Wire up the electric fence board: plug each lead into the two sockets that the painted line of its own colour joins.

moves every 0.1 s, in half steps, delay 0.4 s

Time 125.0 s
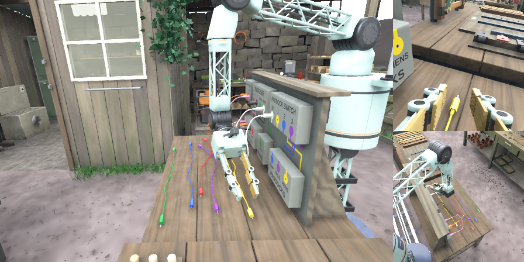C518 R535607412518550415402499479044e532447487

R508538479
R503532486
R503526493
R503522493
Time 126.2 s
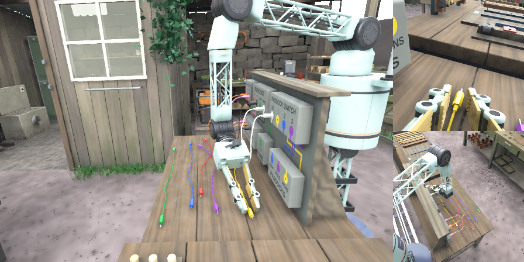C518 R537616407518550415402500479028e532457482

hold
hold
hold
R498474493
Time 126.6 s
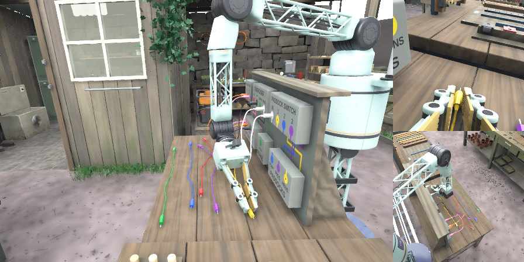C518 R537616407518550415402500479013e532457482

R496448481500498500500
R494428453503488499500
R491428422501476498500
R488440392500462500500
R485452377497456501500
R482466380497456501500
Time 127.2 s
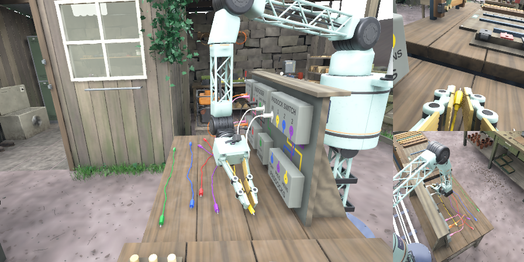C518 R536607403520550416403500477013e534448479

R486476392496460500500
R487480405496464500500
R486478413494468500500
R486476426494470500500
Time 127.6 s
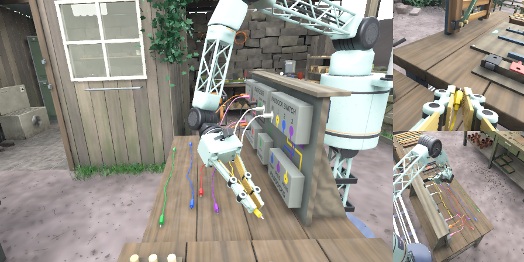C518 R533597379546551428415501447013e541447463

R485472449494476500500
R483470476494478498500
R485468518494476498500
R486476554497470497500
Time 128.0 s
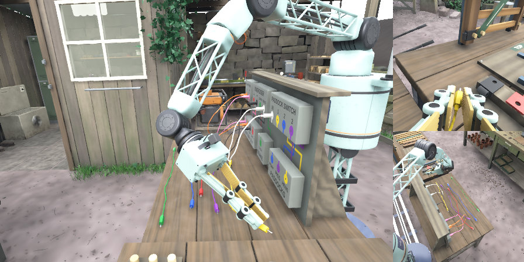C518 R530592360565551444434501425013e545463451

R493484591497458497500
R499496613497448497500
R509504623500444496500
R518508631502444494500
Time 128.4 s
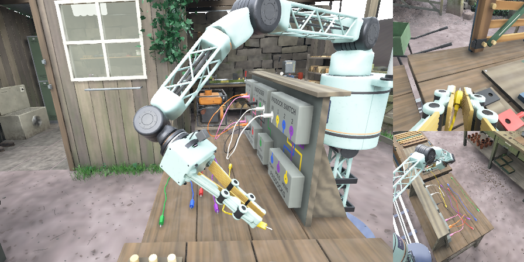C518 R527585362574551457449500414013e545472449

R535510622502450494500
R552510605501458496500
R567510577503468499500
R572508551504478501500
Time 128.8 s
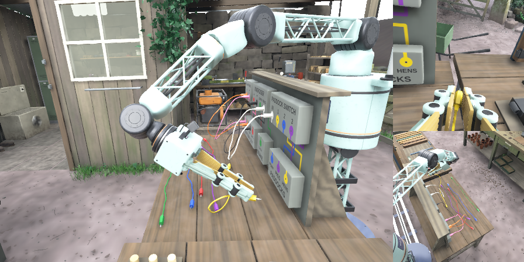C518 R528585387585551485483499401013e543481452

R567506528
R557504513
R535500505
hold
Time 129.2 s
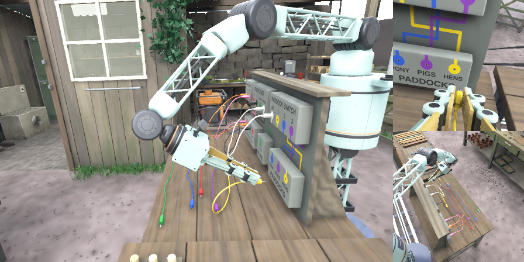C518 R540588404587550503503499400013e545471450

hold
R502500501499500497500
hold
hold
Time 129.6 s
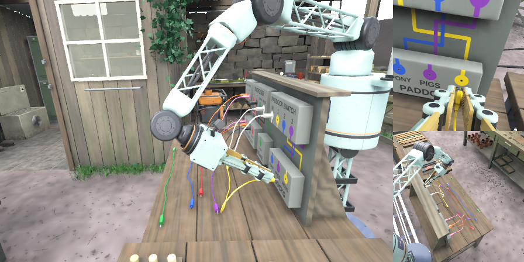C518 R547588406586551505506500400013e547464448

R513500501
R523500500
R526500499
R518500498
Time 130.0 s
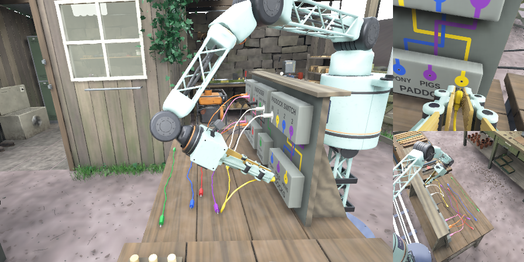C518 R548588406586550505506500400013e547465448

R515500499
R515500499
R517500500
R522500500
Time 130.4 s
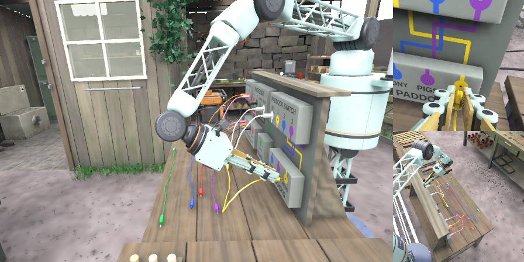C518 R552588406586550505506500400013e548461447

R526500499
R528500500
R522500500
R518500503
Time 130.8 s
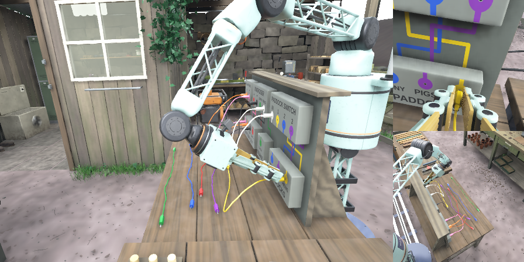C518 R555588406586550505506500400013e549459446

R507500503
R499500502
R497500501
hold
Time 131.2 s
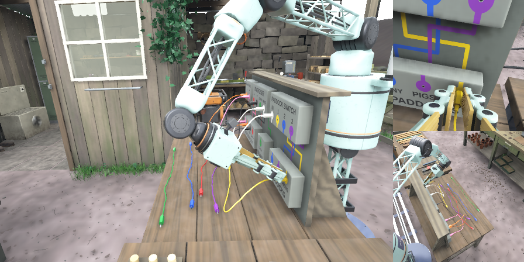C518 R556588406585552504505499400013e550455446

hold
hold
R500500500500500500510
hold
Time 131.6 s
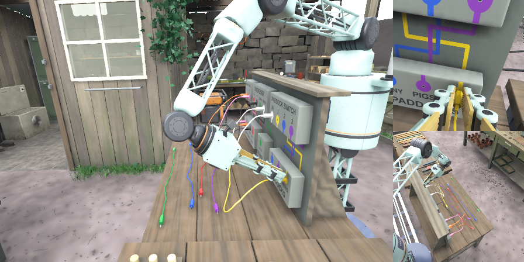C518 R556588405587550505506500400013e550459445

hold
hold
R496498500500500500520
R478486502
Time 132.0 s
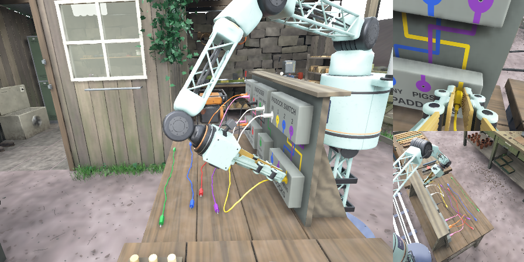C518 R556588406586550504505499400015e549458446

R454476502
R431472506500510500500
R422476509500522500500
R423484516501536498500
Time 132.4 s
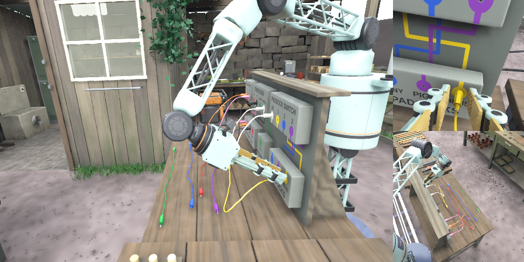C518 R554587406586550505506500400044e549459446

R437494514499550497500
R447500516498558499500
R453502516497558501500
R456506513499558502500
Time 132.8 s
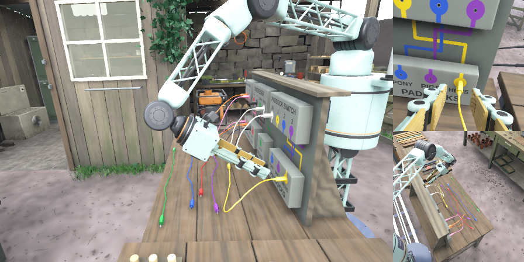C518 R539582407586550493492501400044e543460456

R458510514499558502500
R462510515499558502500
R464514516499558502500
R463518514502556501500
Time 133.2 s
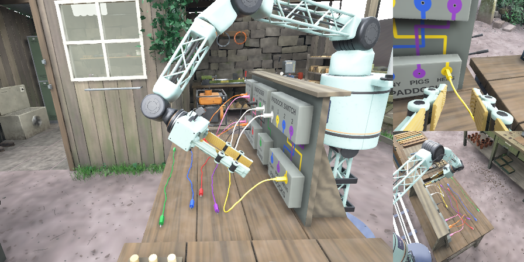C518 R529583410577550460454500411044e536452474

R465520514502556501500
R467524513501556503500
R468530516501554503500
R471536515502552501500
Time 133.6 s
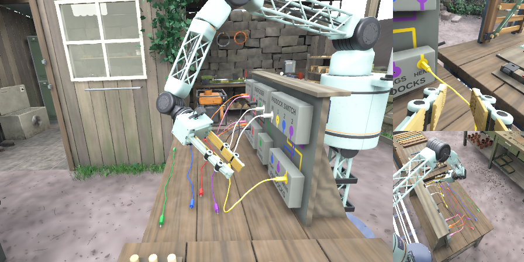C518 R521586413555549432422500438044e533443488

R473542513502546501500
R477552515502534501500
R480560514502520501500
R488558510
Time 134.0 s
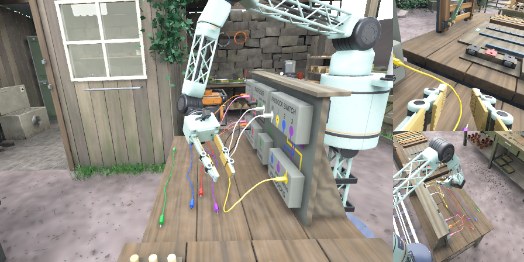C518 R514592416524549416404500473044e532439496

R493548506
R499528504
hold
hold
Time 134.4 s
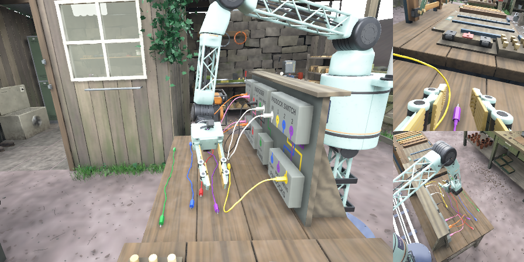C518 R510604419510549413401501489044e529447498

hold
R500516489502504501477
R503530482500508500500
R504536478
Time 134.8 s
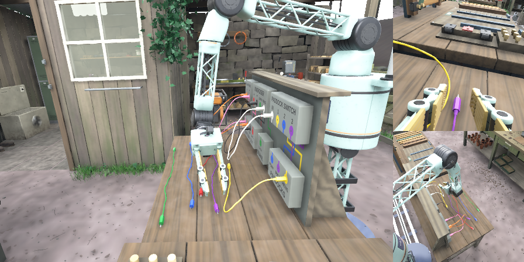C518 R510607419510549414401500489044e528450498

R502532484
R500524489
R500522494
R501512498
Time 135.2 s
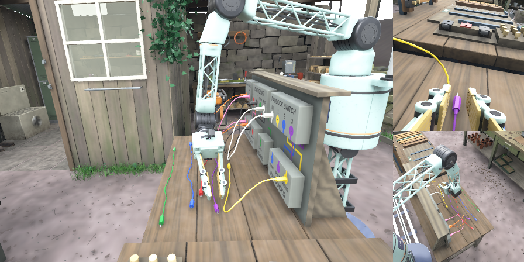C518 R511612416507550413400501492021e528455495

hold
hold
R500500500502502501479
hold
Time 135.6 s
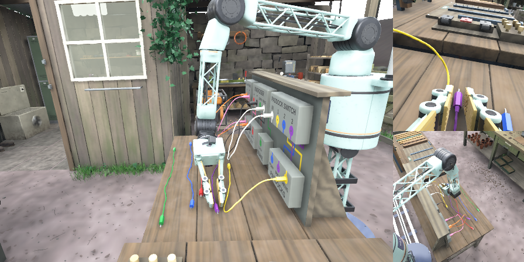C518 R511617414507549413400501492021e528459494

hold
hold
hold
hold
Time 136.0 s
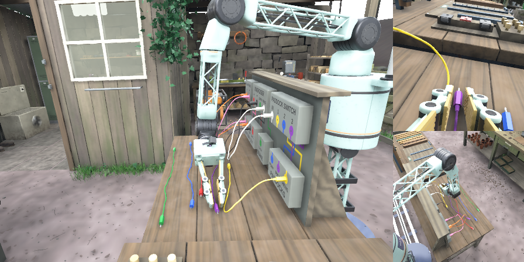C518 R511616414506550414400500493017e528458493

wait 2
R502472501
R505444504500496500500
R512432507500478500500
R516438508500458500500
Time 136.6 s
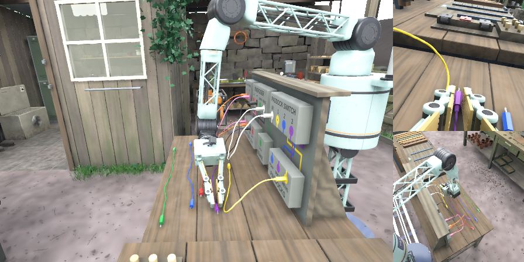C518 R511616414506550414400500493013e528458493

R519448512499444497500
R522454515499440497500
R524466516499440497500
R527474514499440497500
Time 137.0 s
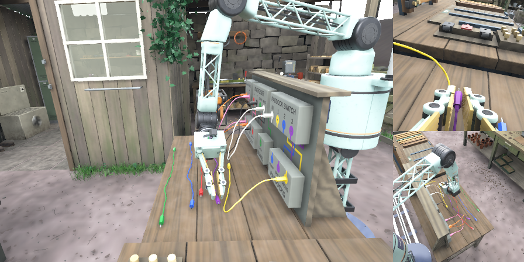C518 R512606415512550415401499485013e530448495

R528478515500440500500
R528480515500440500500
R532482512501440498500
R535484509501440498500
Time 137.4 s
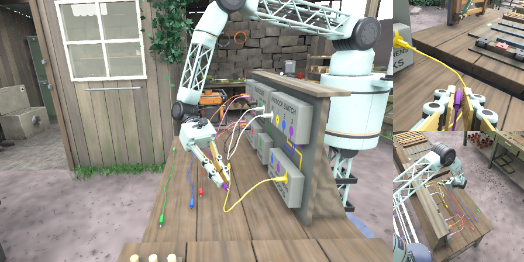C518 R517596418547550427416500446013e530450493

R540486507501440498500
R545486506501440498500
R547490505501442498500
R552490505501448498500
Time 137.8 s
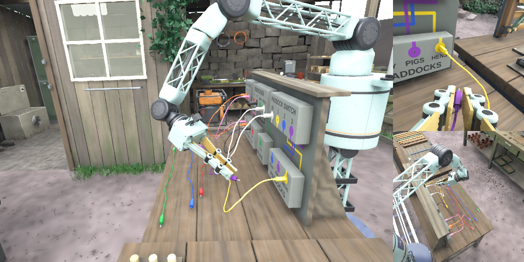C518 R523592421572551453446500416013e532457482

R561494504501460498500
R567496504501474498500
R563498503503486499500
R551498500
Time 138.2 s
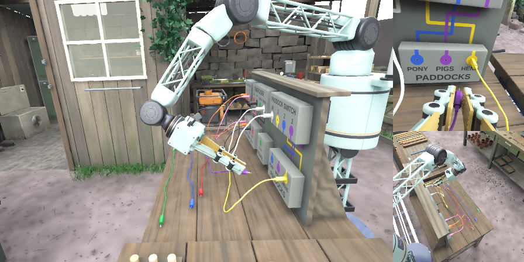C518 R532589423585551485483499401013e537461467

R530500501
R510502502500500500500
hold
hold
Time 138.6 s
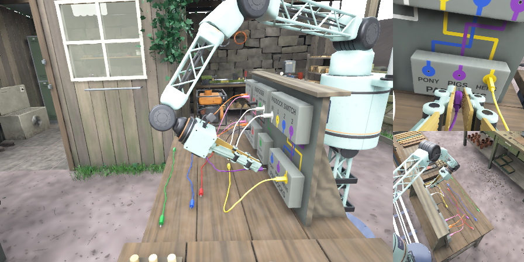C518 R546588423586550499499500400013e542455460

hold
hold
hold
R511500500
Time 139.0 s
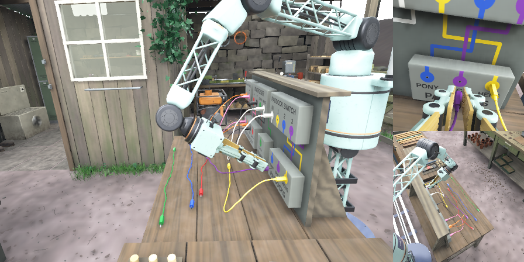C518 R548588423586550499499500400013e542455460

R520500499
R522500498
R518498498
R515500499
